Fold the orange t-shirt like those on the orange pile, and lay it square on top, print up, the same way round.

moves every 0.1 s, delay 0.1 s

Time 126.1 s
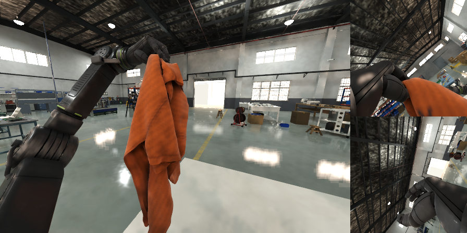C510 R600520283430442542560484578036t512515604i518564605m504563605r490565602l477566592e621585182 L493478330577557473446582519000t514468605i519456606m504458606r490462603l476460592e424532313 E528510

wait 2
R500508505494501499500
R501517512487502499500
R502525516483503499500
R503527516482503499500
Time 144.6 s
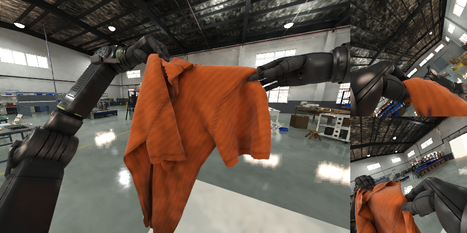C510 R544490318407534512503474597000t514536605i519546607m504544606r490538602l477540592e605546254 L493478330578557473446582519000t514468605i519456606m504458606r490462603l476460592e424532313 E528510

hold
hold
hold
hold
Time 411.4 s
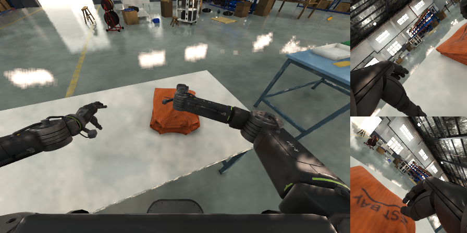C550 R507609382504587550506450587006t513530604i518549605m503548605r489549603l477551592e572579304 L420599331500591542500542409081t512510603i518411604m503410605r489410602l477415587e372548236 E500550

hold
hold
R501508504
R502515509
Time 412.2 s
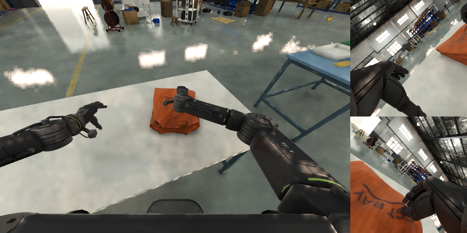C550 R508616387504586550507450586006t513530604i518549605m503548605r489549603l477551592e569582303 L420599331500591542500542409081t512510603i518411604m503410605r489410602l477415587e372548236 E500550

R503511506
R503509504
R503508504
R504507505
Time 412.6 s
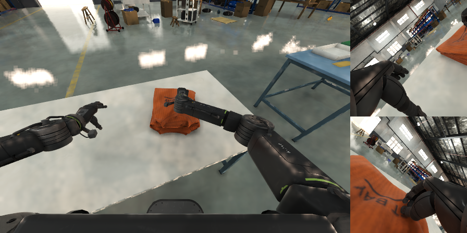C550 R508620389504587550507450586006t513530604i518549605m503548605r489549603l477551592e567583303 L420599331500591542500542409081t512510603i518411604m503410605r489410602l477415587e372548236 E500550

R506505505
R508503505
R509502506
R509501506
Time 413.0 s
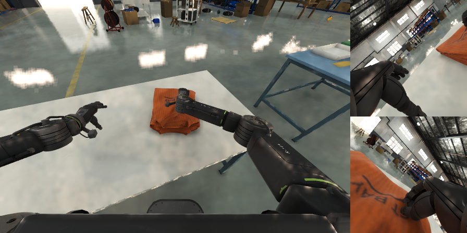C550 R510622391504587550507450586006t513530604i518549605m503548605r489549603l477551592e567584303 L420599331500591542500542409081t512510603i518411604m503410605r489410602l477415587e372548236 E500550

R510501507
R510500506
R511501506
R511501506e501496502
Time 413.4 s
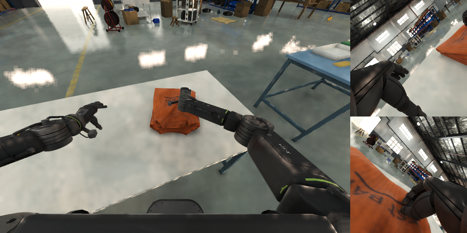C550 R513622394504587550507450586006t513530604i518549605m503548605r489549603l477551592e567584303 L420599331500591542500542409081t512510603i518411604m503410605r489410602l477415587e372548236 E500550

R510501507
R510500507
R510500507
R510500506
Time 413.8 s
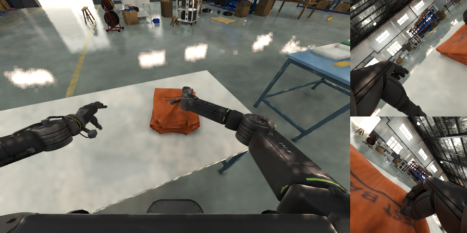C550 R516623397504587550507450586006t513530604i518549605m503548605r489549603l477551592e568582303 L420599331500591542500542409081t512510603i518411604m503410605r489410602l477415587e372548236 E500550

hold
R504500501t499500501
hold
hold
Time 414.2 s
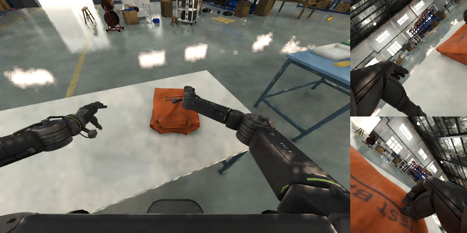C550 R518623398504587550507450586006t513530605i518549605m503548605r489549603l477551592e568582303 L420599331500591542500542409081t512510603i518411604m503410605r489410602l477415587e372548236 E500550

Rt499500500
hold
hold
Rt500500499
hold
Rt500499499
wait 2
R504500501
R507500504t500501500i500498499r500496500l500496500
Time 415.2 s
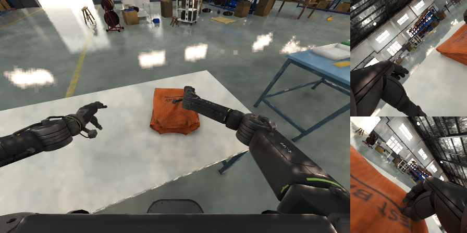C550 R518623398504587550507450586006t512530604i518549605m503548605r489549603l477551592e568582303 L420599331500591542500542409081t512510603i518411604m503410605r489410602l477415587e372548236 E500550

R509501506t501506499i500496499m500499500r500494500l500494500
R510501507t501510497i500494498m500498499
R510501507
R510501507t500504499
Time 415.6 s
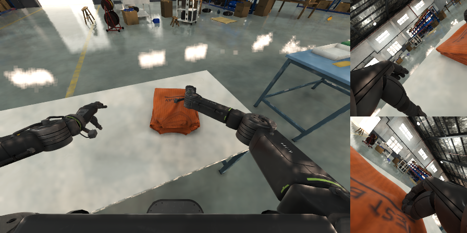C550 R521624401504587550507450586000t513536602i518545604m503547604r489543603l477545592e568582303 L420599331500591542500542409081t512510603i518411604m503410605r489410602l477415587e372548236 E500550

R509501506t500501500i500499500l500499500
R509501506t500499501m500500501
R509500507t500498501i500499500r500499500
R509500507t500498501i500499500l500499500
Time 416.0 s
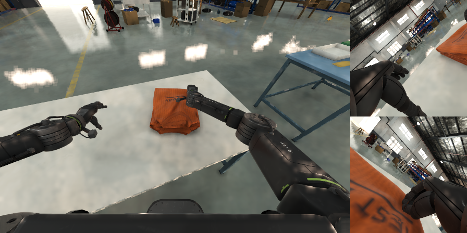C550 R524624403504587550507450586000t513535603i518545605m503547605r489543602l477544592e568582303 L420599331500591542500542409081t512510603i518411604m503410605r489410602l477415587e372548236 E500550

R509500507
R509500506t500498500r500499500l500499500
R509500506
R509500506
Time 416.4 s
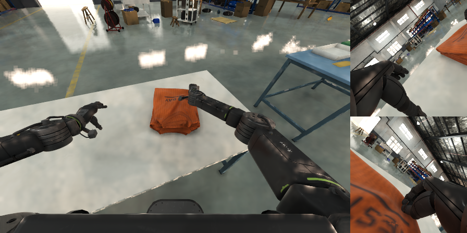C550 R527625406504587550507450586000t513534603i518545605m503547605r489541603l476543592e567581304 L420599331500591542500542409081t512510603i518411604m503410605r489410602l477415587e372548236 E500550

R509499506t500499501
R510497505i500501500
R511492502500499500500t499498500i500502500m500501500r500502500l500502500
R512488499500498500500t499498500i500503500m500502500r500505500l500505500
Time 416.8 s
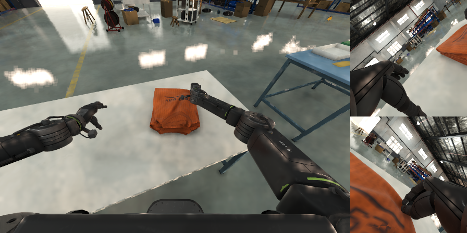C550 R530625409504587550507450586001t513532604i518545605m503547605r489541602l476543592e566581304 L420599331500591542500542409081t512510603i518411604m503410605r489410602l477415587e372548236 E500550

R513485496500497500500t499493500i500508500m500506500r500509500l500511500
R514483494500497500500t500497501i500504501m500503501l500506500e522490499
R516482492500497500500t500493501i500508501m500507501r500510500l500509500
R517481491500497500500t500497500i500503500m500502500r500505500l500504500
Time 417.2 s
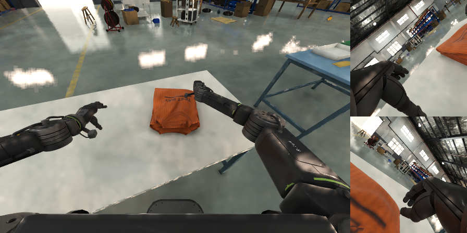C550 R534619408502587550504450586011t512528604i518551605m503551605r489550602l476552592e573578304 L420599331500591542500542409081t512510603i518411604m503410605r489410602l477415587e372548236 E500550

R521483489499495500500t500493500i500507500m500507500r500508500l500507500
R524484487498493500500t500499500i499500500m500500499r500501500l501501500
R527485485498491500500t500495500i500505500m500505500r500505500l501506500
R528486483497491500500t500499500i500501500m500501500r500501500l500502500
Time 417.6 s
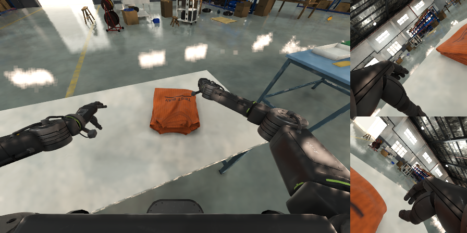C550 R541613404500587549498451587021t512523605i517556605m503556605r489556602l477557592e583574301 L420599331500591542500542409081t512510603i518411604m503410605r489410602l477415587e372548236 E500550

R529486482497490500500t500493500i500507500m500507500r500507500l500507500
R529486483497490500500t500499500i500501500m500501500r500501500l500501500
R530486483497490500500t500494500i500506500m500506500r500506500l500506500e531477484
R530487483497490500500t500499500i500501500m500501500r500501500l500501500
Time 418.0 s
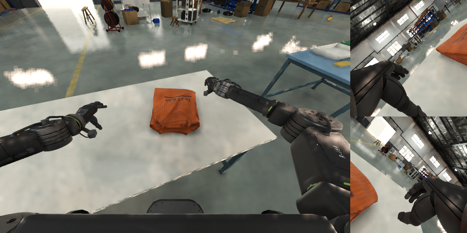C550 R551609398494589546488454588029t512518605i518560605m503560605r489561603l477562592e596569296 L420599331500591542500542409081t512510603i518411604m503410605r489410602l477415587e372548236 E500550

R530487482497490500500t500493500i500506500m500506500r500506500l500506500
R529487483497491500500t500491500i500508500m500508500r500508500l500508500
R520490487498493500500
R511495493
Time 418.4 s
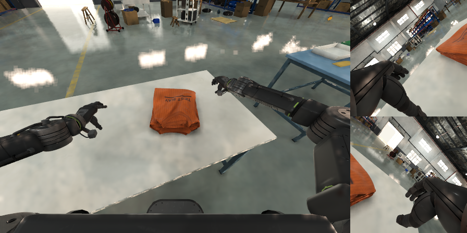C550 R561604393490590542478457587045t512511605i518568606m503568605r489568603l477571592e606561290 L420599331500591542500542409081t512510603i518411604m503410605r489410602l477415587e372548236 E500550

hold
hold
hold
hold
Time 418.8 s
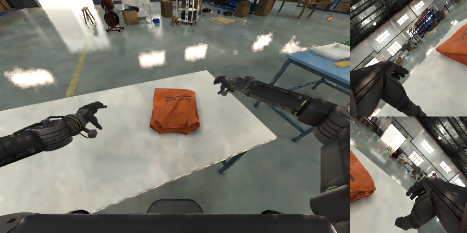C550 R562604392489590541476457587050t512508605i518570605m503570605r489571603l477573592e608559289 L420599331500591542500542409081t512510603i518411604m503410605r489410602l477415587e372548236 E500550

hold
hold
R499499499
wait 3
R505497486500501500500t500498500i500502500m500502500r500503500l500502499
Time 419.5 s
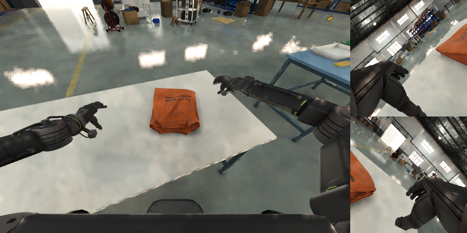C550 R562604392489590541476457587050t512508605i518570605m503570605r489571603l477573592e608559289 L420599331500591542500542409081t512510603i518411604m503410605r489410602l477415587e372548236 E500550

R510495474i500503500m500503500l500503499
R514492465499502500500t500496500i500505500m500505500r500504500l500504499
R515492463i500503500m500503500l500502500
R515492464t500495500i500504500m500504500r500504500l500503499
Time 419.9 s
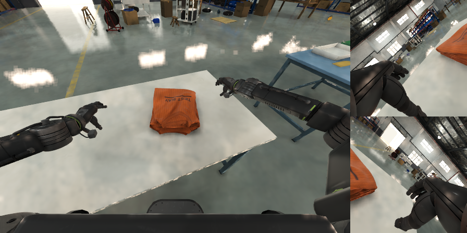C550 R564602385490591541477457587055t512506605i518573606m503573605r489574603l477576591e613559283 L420599331500591542500542409081t512510603i518411604m503410605r489410602l477415587e372548236 E500550

R514493464500501500500 L500500499
R514493464500502500500t500495500i500505500m500505500r500505500l500504498
R514493464
R515493463499502501500t500496500i500505500m500505500r500505500l500505498
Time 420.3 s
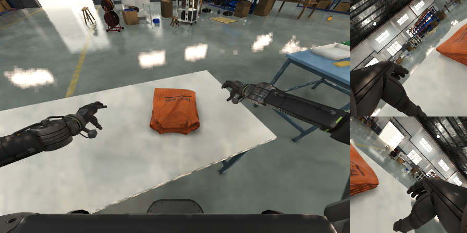C550 R570600373490590541479457588065t512501605i518578606m503578605r489578603l477578591e621558272 L420599331500591542500542409081t512510603i518411604m503410605r489410602l477415587e372548236 E500550

R515493463t501497500
R514492464499502500500t501496500i500504500m500504500r501504499l499506497
R514493464t500497500m500503500r501503499
R514493464499502500500t500496499i500503499m500505500r500504500l500504498
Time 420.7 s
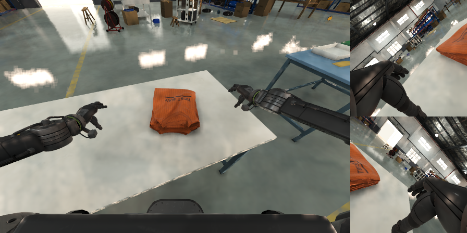C549 R575597360491591541481458589075t513496605i518584606m503583605r489583602l477583589e626556261 L420599331500591542500542409081t512510603i518411604m503410605r489410602l477415587e372548236 E500550

R514493463i500502499r500504500
R514493463500502500500t500496499i500504499m500505500r500504500l500505497
R514493465m500503500r500503500
R509495476
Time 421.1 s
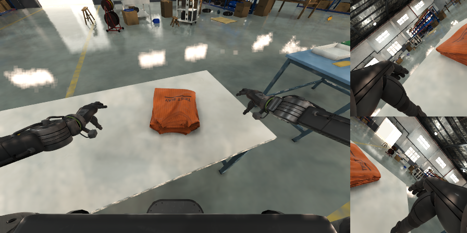C549 R580595348492591541483458589080t513492604i518587605m503588605r490588602l477586587e630554248 L420599331500591542500542409081t512510603i518411604m503410605r489410602l477415587e372548236 E500550

R505497488
hold
hold
R500500499
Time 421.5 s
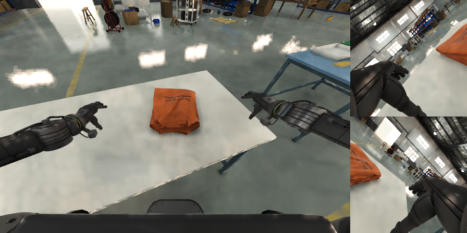C549 R582594342493591541483458589080t513490603i518589604m503590605r490590602l477586587e631552242 L420599331500591542500542409081t512510603i518411604m503410605r489410602l477415587e372548237 E500550

hold
hold
hold
hold
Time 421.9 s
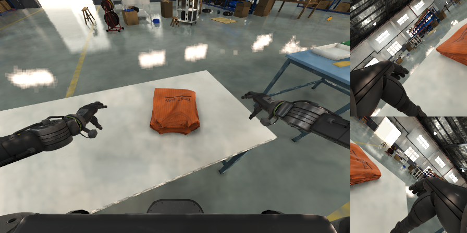C549 R582594342492591541483458589080t513490603i518589604m503590605r490590602l477586587e631552241 L420599331500591542500542409081t512510603i518411604m503410605r489410602l477415587e372548236 E500550

hold
hold
hold
hold
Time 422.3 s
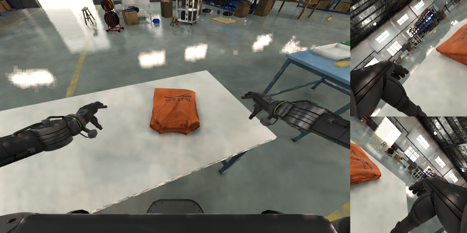C549 R582594342492591541483458589080t513490603i518589604m503590605r490590602l477586587e631552241 L420599331500591542500542409081t512510603i518411604m503410605r489410602l477415587e372548236 E500550

hold
hold
hold
hold
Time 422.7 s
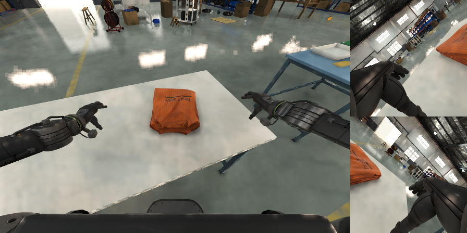C549 R582594342492591541483458589080t513490603i518589604m503590605r490590602l477586587e631552241 L420599331500591542500542409081t512510603i518411604m503410605r489410602l477415587e372548236 E500550

done
